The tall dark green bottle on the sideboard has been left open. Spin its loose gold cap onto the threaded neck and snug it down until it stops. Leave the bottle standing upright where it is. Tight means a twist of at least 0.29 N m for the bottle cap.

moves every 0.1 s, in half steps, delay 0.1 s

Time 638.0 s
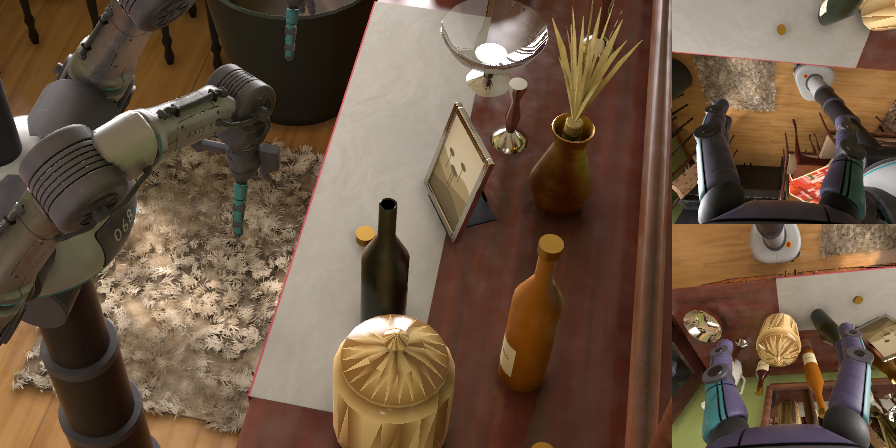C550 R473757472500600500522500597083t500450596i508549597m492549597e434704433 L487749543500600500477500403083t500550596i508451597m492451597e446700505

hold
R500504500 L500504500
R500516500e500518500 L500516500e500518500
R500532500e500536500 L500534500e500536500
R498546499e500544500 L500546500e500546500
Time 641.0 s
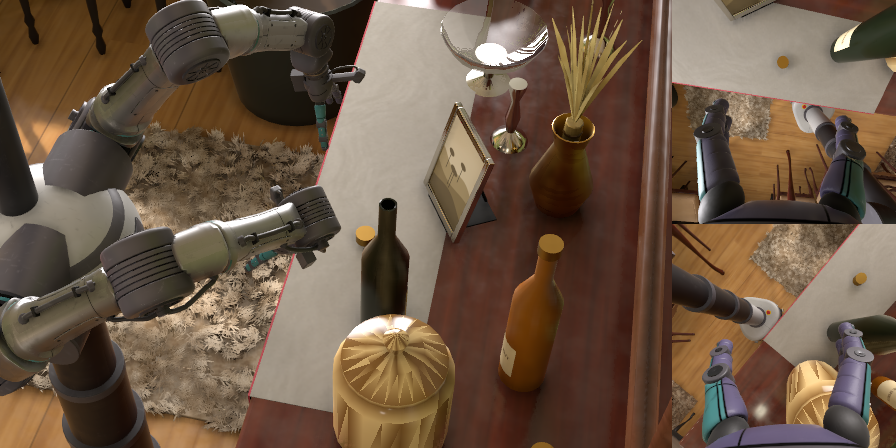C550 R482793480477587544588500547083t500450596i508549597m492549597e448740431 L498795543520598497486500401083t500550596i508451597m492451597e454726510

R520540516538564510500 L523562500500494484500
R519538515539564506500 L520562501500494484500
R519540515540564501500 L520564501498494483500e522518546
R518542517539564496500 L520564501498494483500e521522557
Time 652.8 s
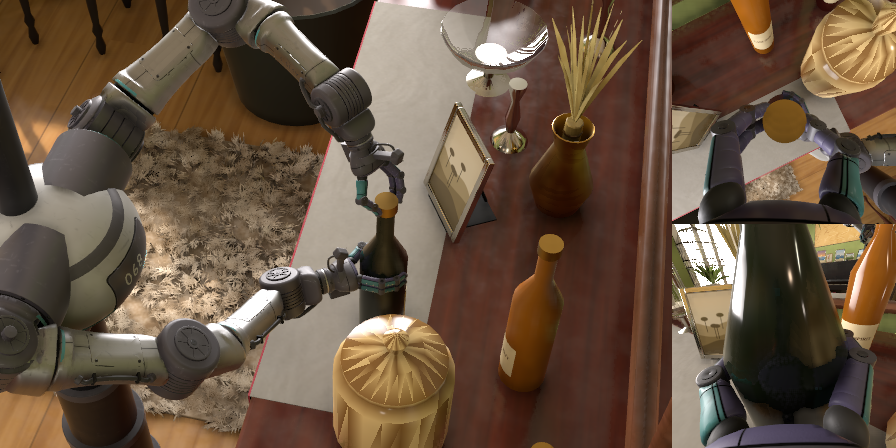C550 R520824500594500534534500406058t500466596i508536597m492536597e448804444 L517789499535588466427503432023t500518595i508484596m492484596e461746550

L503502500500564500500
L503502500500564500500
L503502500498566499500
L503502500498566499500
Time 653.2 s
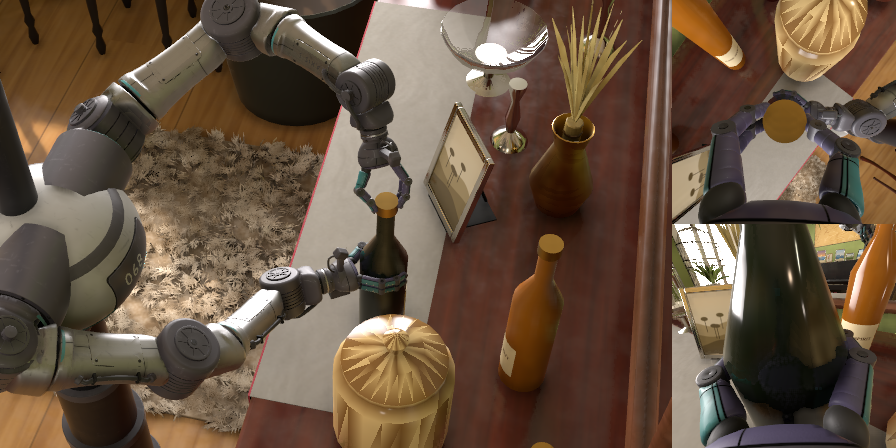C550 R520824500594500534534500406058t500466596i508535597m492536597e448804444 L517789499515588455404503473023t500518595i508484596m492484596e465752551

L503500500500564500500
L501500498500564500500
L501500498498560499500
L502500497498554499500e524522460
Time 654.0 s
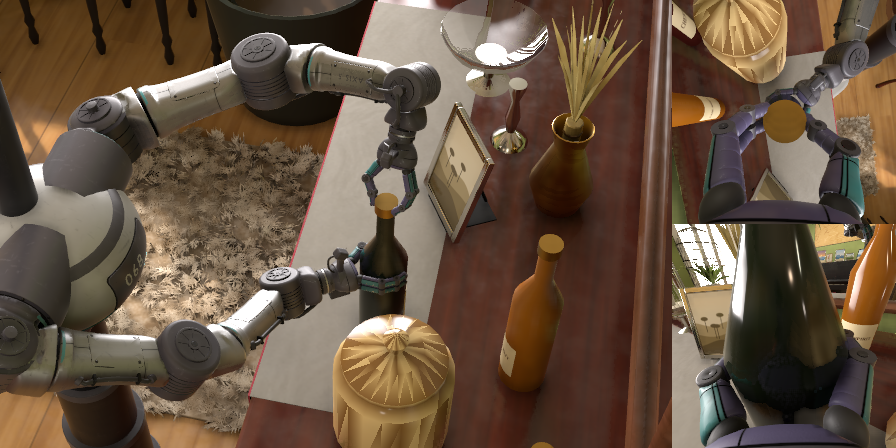C550 R520824500594500534534500406058t500466596i508536597m492536597e448804444 L517790499481588456411503545023t500518595i508484596m492484596e475763538

Le504508498
hold
hold
L500500497500504500500t500473487i500523488m500524489e503512492
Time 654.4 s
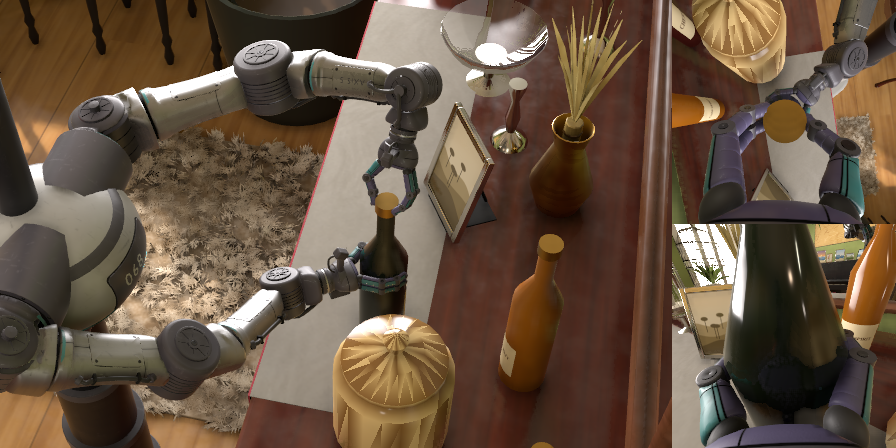C550 R520824500594500534534500406058t500466596i508536597m492536597e448804444 L518790499481588456411503545023t500519595i508484596m492484596e476766537

L500500500500506500500t500488496i500511496m500511497e506522489
L500500500498502499500t500501500i500500501m500500501e507518495
L500500500500496500500i500499500m500499500
L500500500500486500500
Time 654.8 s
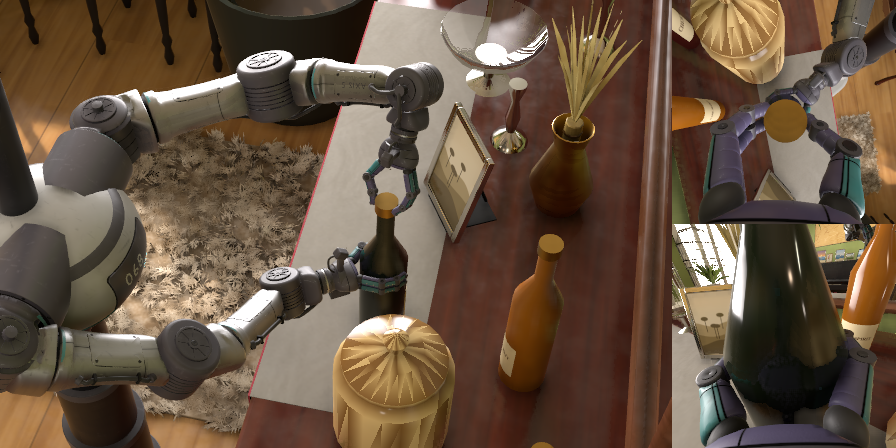C550 R520824500594500534534500406058t500466596i508536597m492536597e448804444 L518790499480588456411503546026t500521595i508483597m492483597e476769536

L498500499503478500500t500499500i500500499m500499500
L497500500506462499500t500501500i500498500m500498500
L497500500508446499500t500505500i500492500m500493500
L497498500510430500500t500507500i500490500m500492500
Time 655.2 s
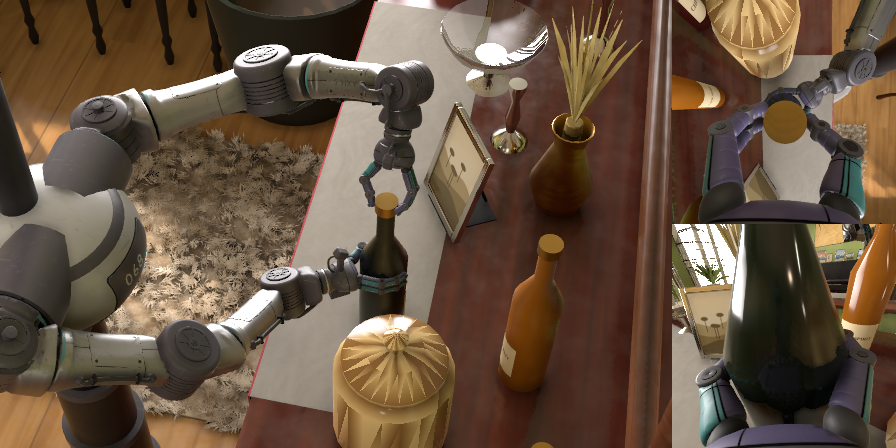C550 R520824500594500534534500406058t500466596i508536597m492536597e448804444 L517790499490589456403502526029t500522595i508481597m492481597e475769540

L497498500510418500500i500493500m500494500
L497498500510412503500t500502501i500497500m500497500
L497498498511410506500
L497498498508410506500
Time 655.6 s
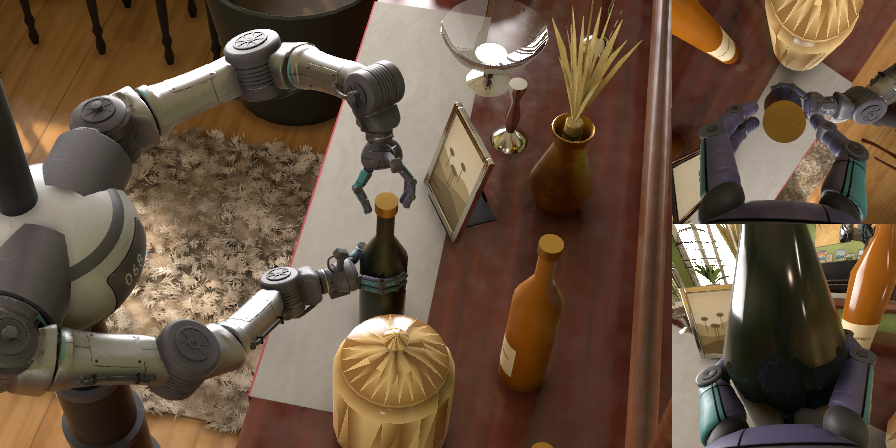C550 R520824500594500534534500406058t500466596i508536597m492536597e448804444 L517789499514592464406501467042t500528596i508474597m492474597e472769547

L498500499503410505500t500499500e501496498
L498500499502414504500
L498500499500420503500
L500498497500438500500
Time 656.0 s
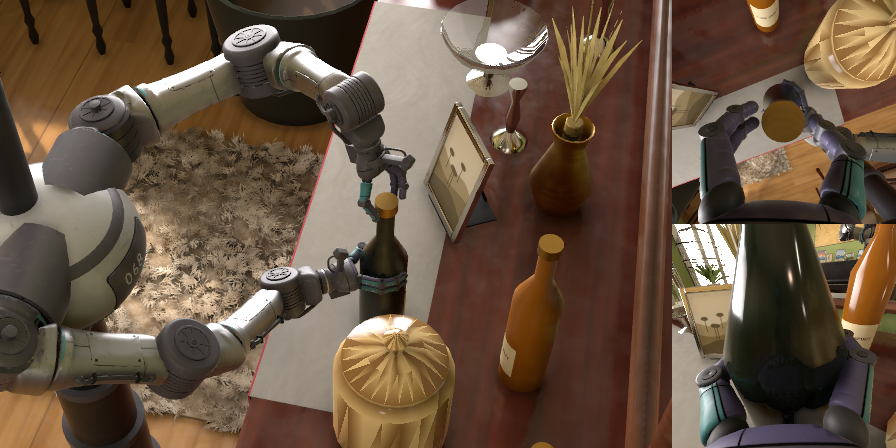C550 R520824500594500534534500406058t500466596i508536597m492536597e448804444 L517789499528594481444500417041t500526596i508474597m492474597e471767547

L498500499500458500500
L500500500500478500500
L500500500
hold
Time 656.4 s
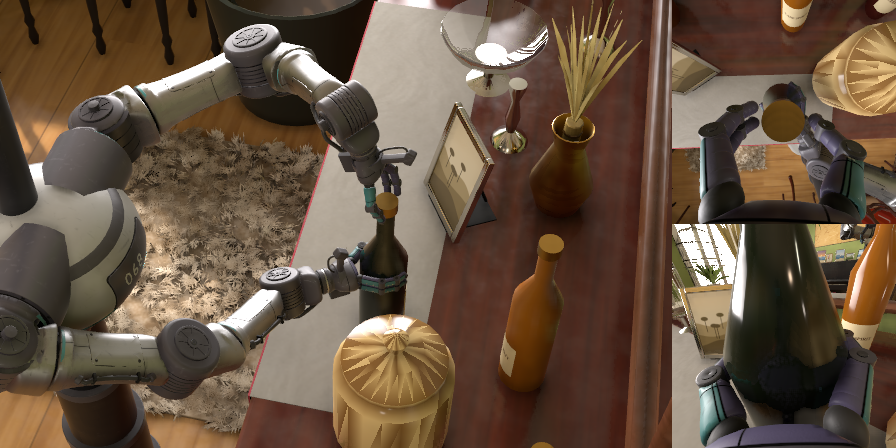C550 R520824500594500534534500406058t500466596i508536597m492536597e448804444 L517789499532594489468500405041t500526596i508474597m492474597e472766546

hold
L500500500500498500500t500497500i500503500m500503500
L500500500500494500500t500495500i500505500m500505500
L498498499500494500500i500505500
L498498499500494500500t500495500i500505500m500505500
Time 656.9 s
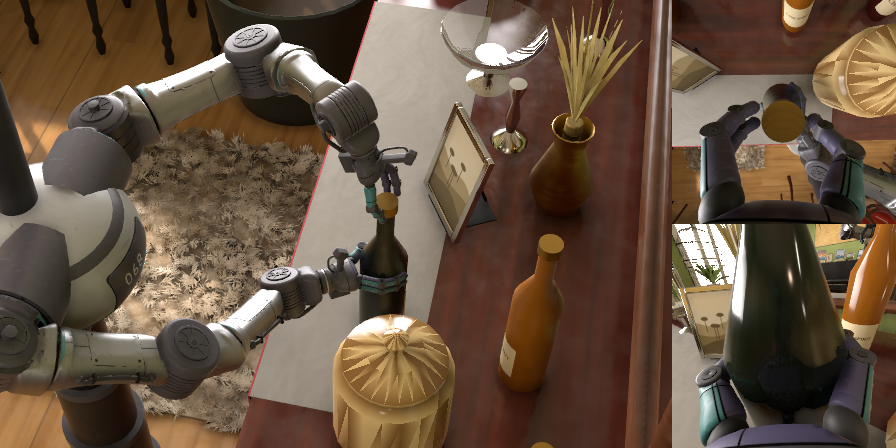C550 R520824500594500534534500406058t500466596i508536597m492536597e448804444 L517789498532594490470500405037t500524596i508476597m492476597e472765546

L500500500500494500500t500495500i500505500m500505500
L500500500500494500500t500495500i500505500m500505500
L500500500500498500500t500495500i500505500m500499500
L500500500500504500500t500493498i500505499m500506499
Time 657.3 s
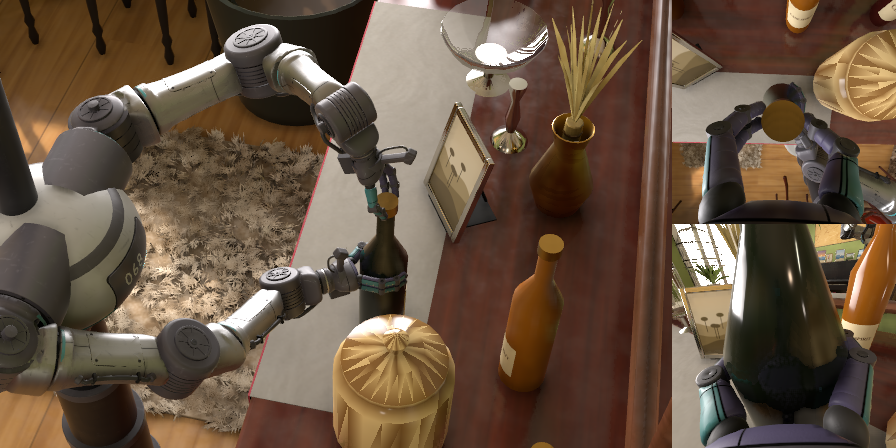C550 R520824500594500534534500406058t500466596i508536597m492536597e448804444 L517789498533594491474500403028t500520596i508480597m492480597e472765545

L500500500500514500500t500480492i500516495m500517495
L500500500500522500500t500470482i500525489m500526489
L500500500500536500500t500475486i500521491m500522491
L499498502500548500500t500476487i500519492m500521492
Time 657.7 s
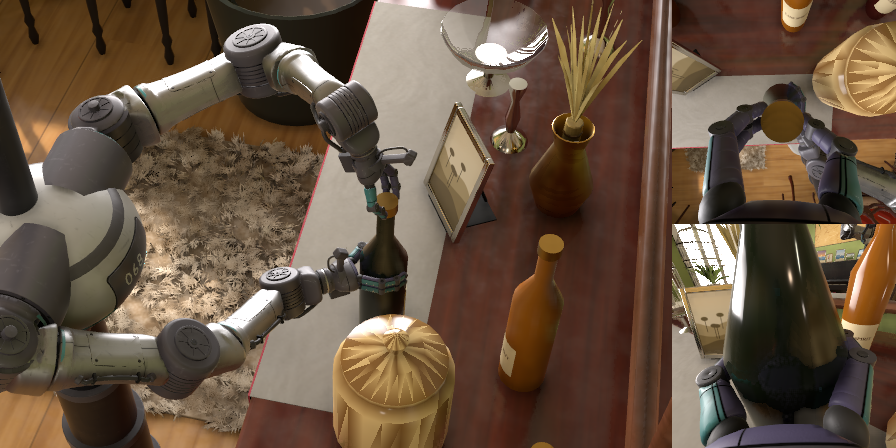C550 R520824500594500534534500406058t500466596i508536597m492536597e448804444 L517789498532594488465500406024t500517596i508482597m492481597e472765546

L499498502500558500500t500476488i500519493
L500498503500562500500
L502498501498562499500
L502498501498562499500
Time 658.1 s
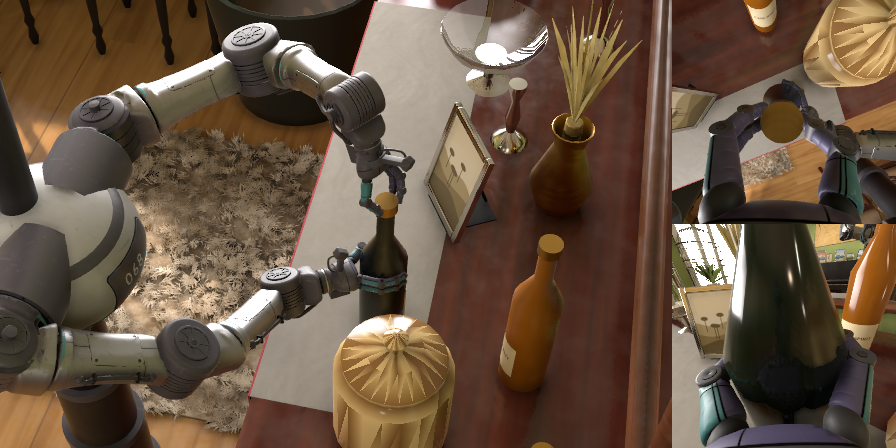C550 R520824500594500534534500406058t500466596i508535597m492535597e448804444 L517790498525594477431500427024t500517596i508483596m492481596e471766548

L502498501500562500500
L502498501500562500500e508508486
L502498501500562500500
L500498500500562500500
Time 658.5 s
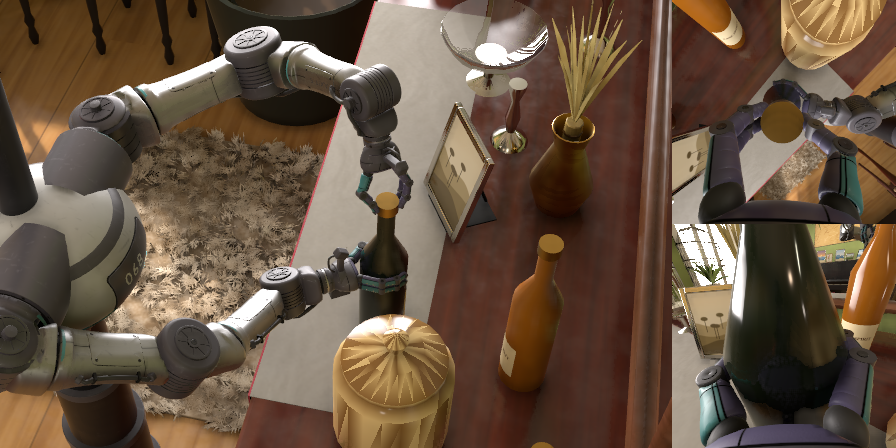C550 R520824500594500534534500406058t500466596i508536597m492535597e448804444 L517790499512594468407500465024t500517596i508483596m492481596e472768546

L500498500500564500500
L500498500500564500500
L502498501500560500500
L503498500500554500500
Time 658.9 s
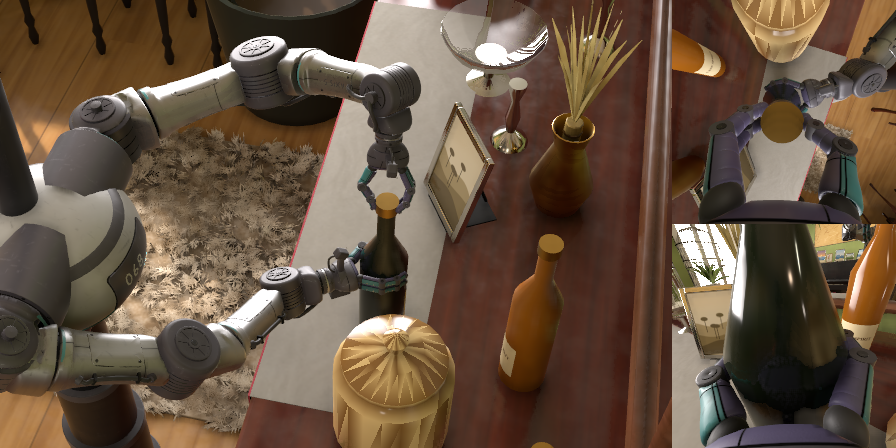C550 R520824500594500534534500406058t500466596i508536597m492535597e448804444 L517790499499594466400500504024t500517596i508483596m492481596e474768541

L501498498500542500500
L500498500500530500500
L500498500500516500500t500474485i500521491m500523491
Lt500476488i500519493m500521492
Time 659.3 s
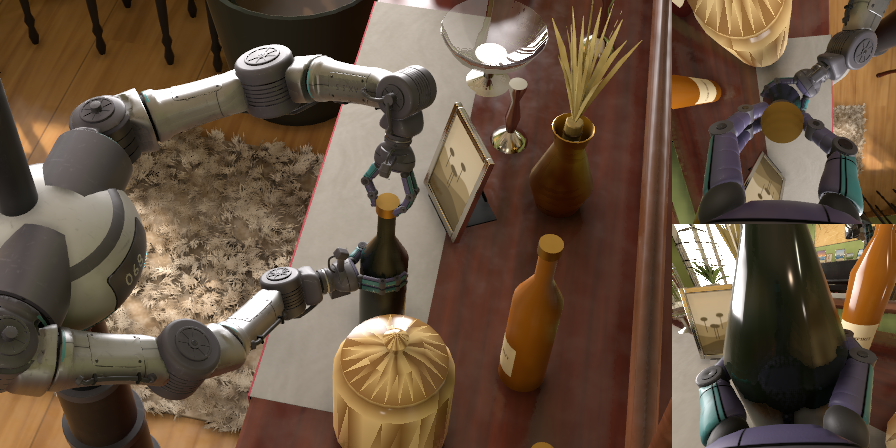C550 R520824500594500534534500406058t500466596i508536597m492535597e448804444 L517790499486594469409500541024t500517596i508483596m492481596e476767536

hold
hold
L500498500500502500500t500487495i500510497m500511497
L500498500500504500500t500499500i500501500m500501500
L500498500500502500500t500501500i500499500m500499500
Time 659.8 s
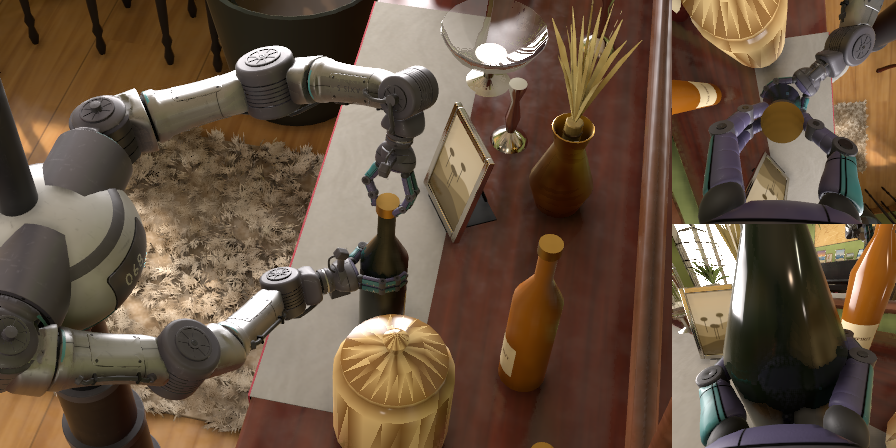C550 R520824500594500534534500406058t500466596i508536597m492535597e448804444 L517790499485594469410500543024t500517596i508483597m492481597e476766535

L500498500500496500500
L499500502499488502500t500499500i500499500m500499500
L499500502495478503500t500499500i500499500m500498500
L499500502489462504500t500504500i500495500m500495500
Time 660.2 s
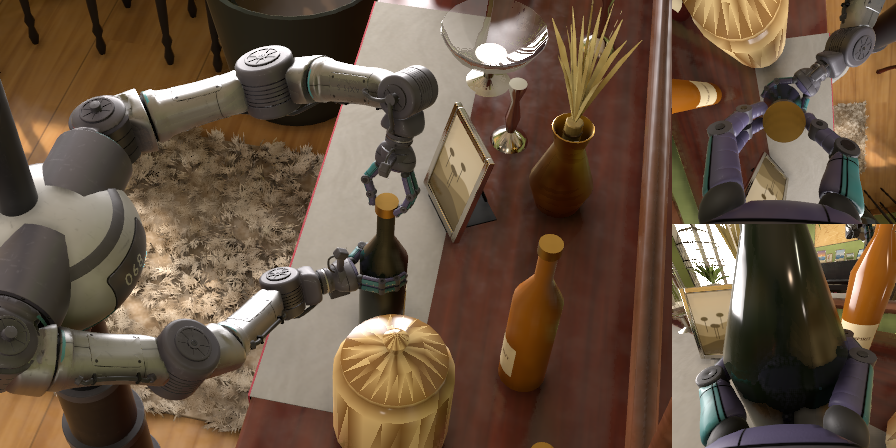C550 R520824500594500534534500406058t500466596i508535597m492535597e448804444 L517790499486594468409500541029t500520596i508481597m492480597e476767536

L499500502485448503500t500507499i500492500m500494500
L499500502483440502500t500507499i500494500
L499500502482436501500t500504500m500498500
L497500500487434500500t500501500
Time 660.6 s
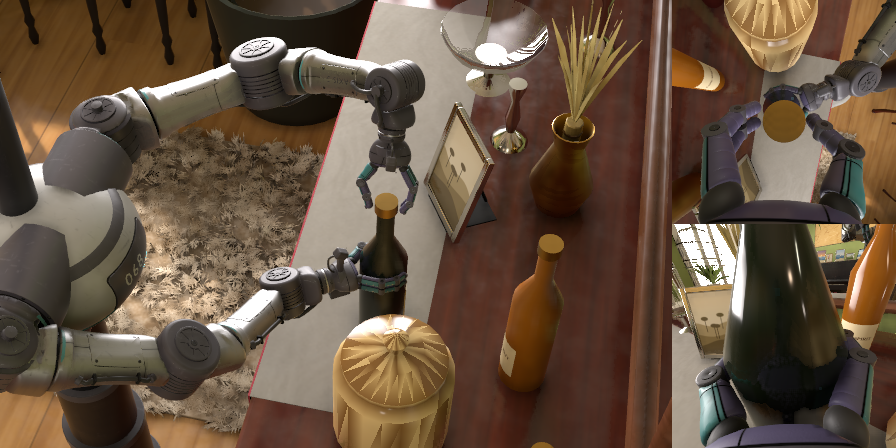C550 R520824500594500534534500406058t500466596i508535597m492535597e448804444 L517790499497590456400500507039t500526596i508475597m492475597e473769544

L496500499493438499500e480512535
L497500500496450499500
L499500502498462499500
L500500500500478500500
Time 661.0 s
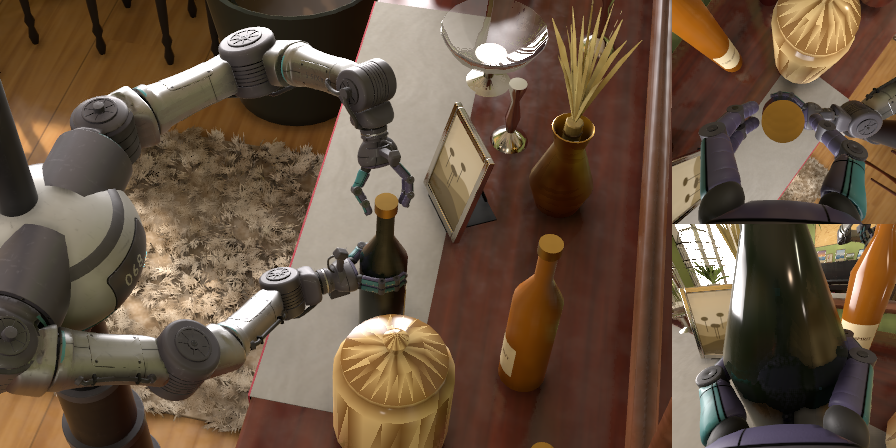C550 R520824500594500534534500406058t500466596i508535597m492535597e448804444 L517790499518587453407500464041t500527596i508474597m492474597e469771552

hold
hold
hold
L498498499500498500500t500496500i500503500m500503500
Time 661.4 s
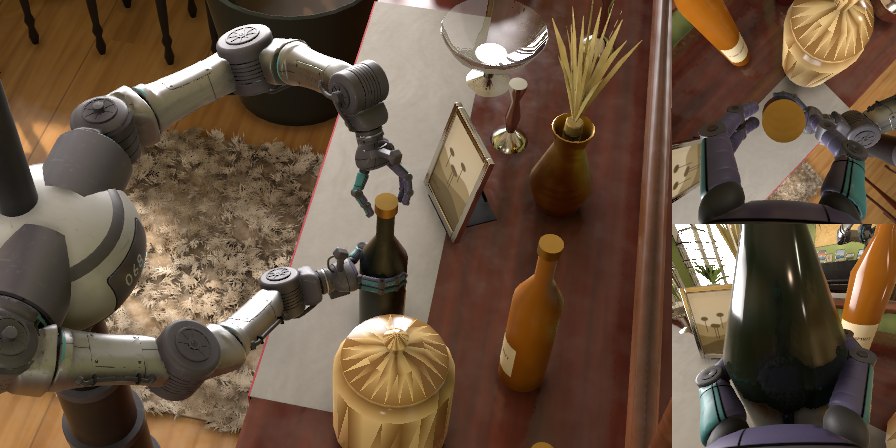C550 R520824500594500534534500406058t500466596i508535597m492535597e448804444 L517790499523586455411500455041t500527596i508474597m492474597e468771553

L498498499500496500500t500495500i500505500m500505500
L500500500500494500500t500495500m500505500
L500500500500492500500t500495500i500505500m500505500
L500500500500492500500t500495500i500505500m500505500
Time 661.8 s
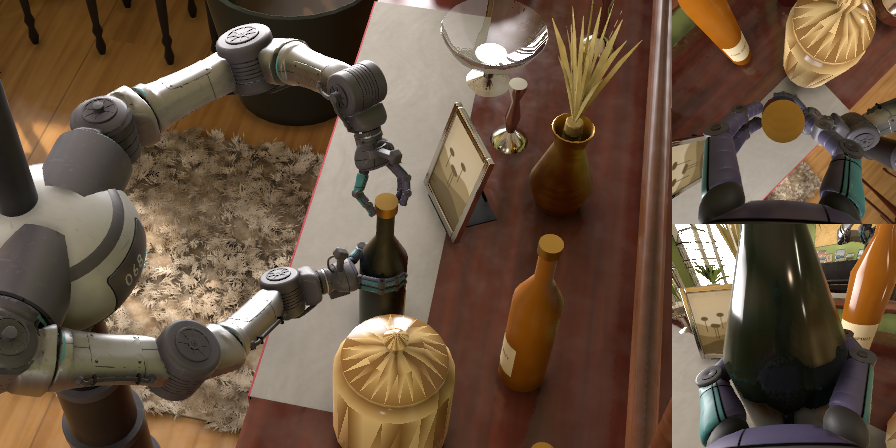C550 R520824500594500534534500406058t500466596i508535597m492535597e448804444 L517790499524586456412500452033t500522596i508478597m492478597e468771553

L499500502500494500500t500495500i500505500m500505500
L499500502500500500500t500499500i500505500m500500499
L500500500500506500500t500494499i500505499m500505499
L500500500500518500500t500481492i500515495m500516495
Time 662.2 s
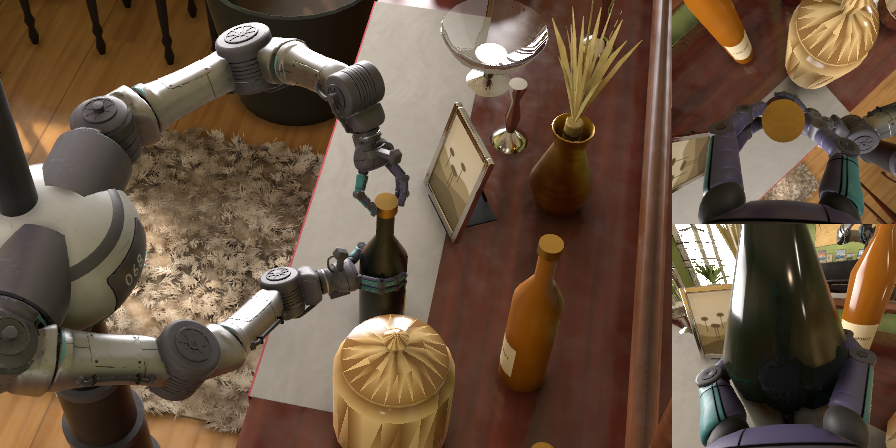C550 R520824500594500534534500406058t500466596i508535597m492535597e448804444 L517790499525586456413500450029t500520596i508481597m492479597e468771553

L500500500500530500500t500470483i500523489m500525490
L502500501500542500500t500468480i500526487m500527488
L502498501500552500500t500471483i500525489m500525490
L502498501500558500500t500477489i500519493m500520493
